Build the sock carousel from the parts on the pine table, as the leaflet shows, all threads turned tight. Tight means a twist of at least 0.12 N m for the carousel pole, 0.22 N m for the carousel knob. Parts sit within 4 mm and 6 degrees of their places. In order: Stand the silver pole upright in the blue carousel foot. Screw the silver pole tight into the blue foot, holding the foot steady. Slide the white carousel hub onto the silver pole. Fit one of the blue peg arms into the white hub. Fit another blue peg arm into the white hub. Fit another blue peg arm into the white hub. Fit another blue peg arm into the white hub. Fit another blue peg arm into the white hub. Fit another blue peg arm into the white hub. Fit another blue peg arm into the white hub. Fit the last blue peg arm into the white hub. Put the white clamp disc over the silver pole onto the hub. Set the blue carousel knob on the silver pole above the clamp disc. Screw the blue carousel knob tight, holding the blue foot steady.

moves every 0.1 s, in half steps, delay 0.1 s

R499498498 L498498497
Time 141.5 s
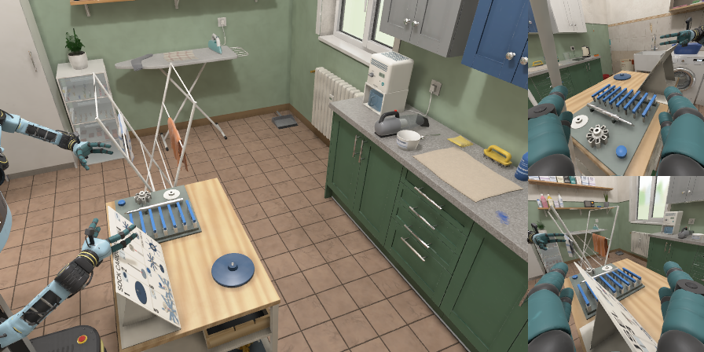C535 R376716480520507598598503480112t519434631i519566631m481566631r481434631e304752403 L311727610585507447447509416112t519566631i519434631m481434631r481566631e214678605

R504482495498502501500 L493498476
R513454491495508503500 L485496442
R522442482490516507500 L491482415501500504500
R525448473484526512500 L506462408504500512500
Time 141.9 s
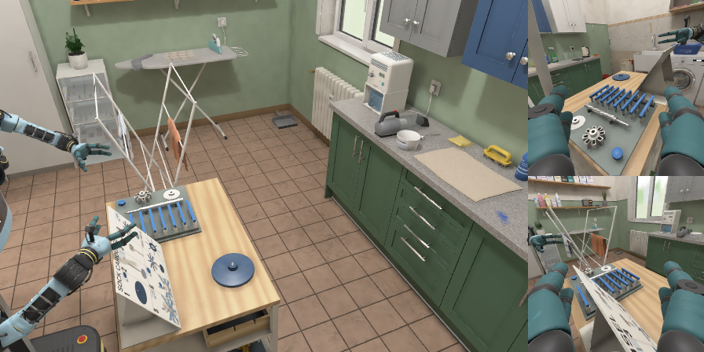C535 R377712479522509597597504478112t519434631i519566631m481566631r481434631e306751403 L310727605585507448447509416112t519566631i519434631m481434631r481566631e213676604

R527466466482532516500 L526442415505500521500
R532476465477536516500 L539430428507500527500
R538484471477538516500 L548422436506498530500
R544490479476538515500 L551420441506498530500
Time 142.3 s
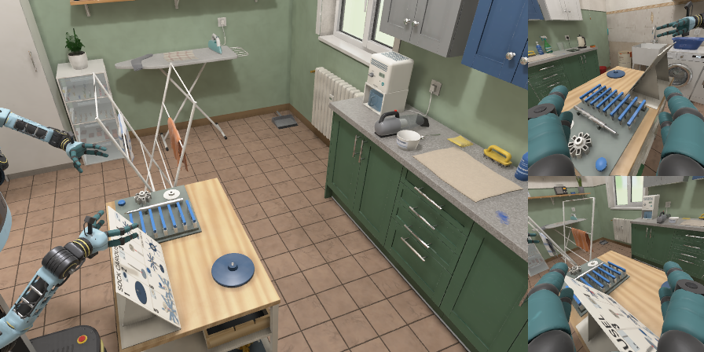C535 R383706474538523590591509460112t519434631i519566631m481566631r481434631e311744396 L315718592584519449447505415112t519566631i519434631m481434631r481566631e210666598

R550498487476538512500 L542436453505498524500
R554504496476538512500 L524460471
R560510504475540510500 L509482489
R563514512477540509500 L500494500500500500500
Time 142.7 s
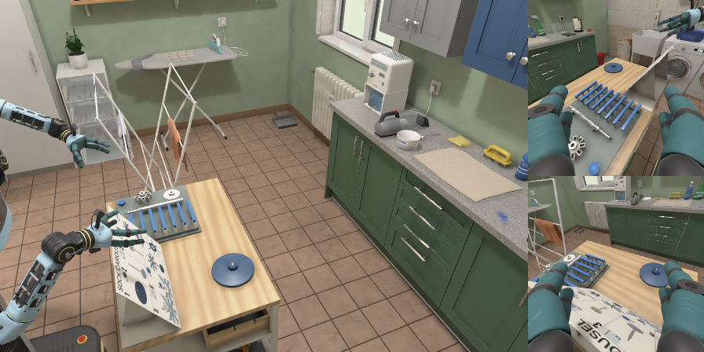C535 R392707472554538575579509439112t519434631i519566631m481566631r481434631e318736391 L322709584581531450447500415112t519566631i519434631m481434631r481566631e212656593

R563516516476540507500
R564518518476540507500
R552514515479532505500
R529508509488520504500
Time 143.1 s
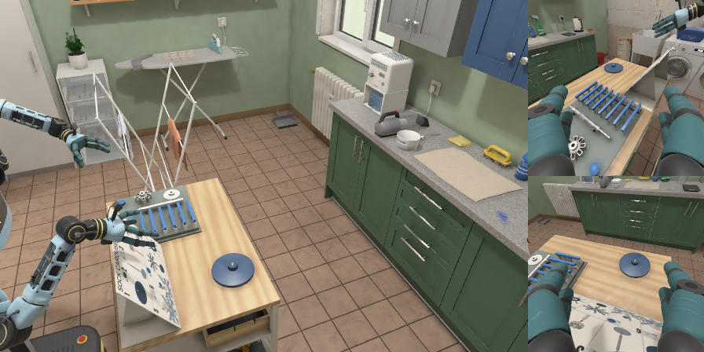C535 R404710474567551555562502422112t519434631i519566631m481566631r481434631e328729395 L322708585581531450448500415112t519566631i519434631m481434631r481566631e212656593

R508502501496508501500
hold
R496498498
hold
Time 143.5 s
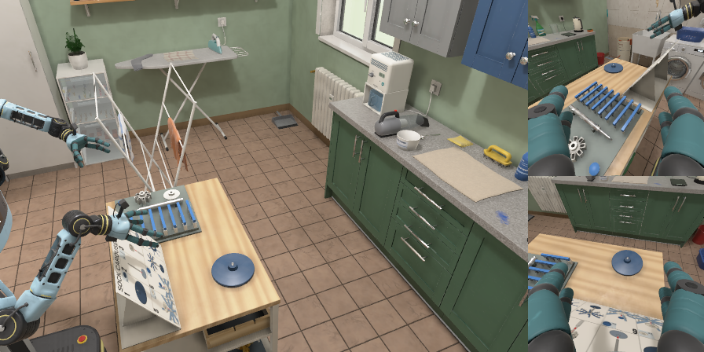C535 R406710475569553549558500418112t519434631i519566631m481566631r481434631e332728399 L322708585581531450447500415112t519566631i519434631m481434631r481566631e212656593

L499500498
L499498498
R497490500e501492502 L498490497e501492502
R497474500e501476502 L498474497e501476502
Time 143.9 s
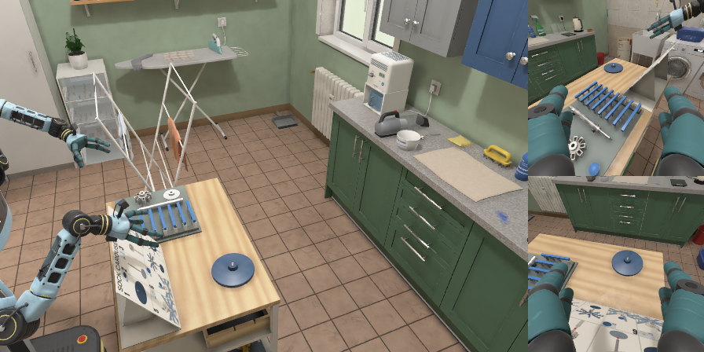C535 R407710475569553549558500418112t519434631i519566631m481566631r481434631e332728399 L322708585581531450447500415112t519566631i519434631m481434631r481566631e212656593

R499454498e502458503 L498456497e501460502
R499440498e505446504 L497440500e499446498
R499434498e505442504 L497434500e500442497
R496438498e504444502 L497436500e500442497
